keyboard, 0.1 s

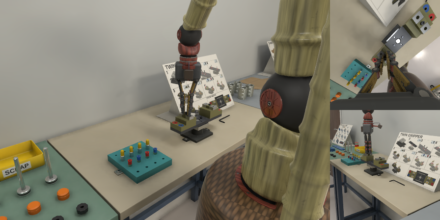R 85 364 904, 0 100 1, 100 0 -1, 8. Camera 504, 0 38 93, 100 -1 0

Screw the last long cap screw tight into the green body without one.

> d1 e9 x8
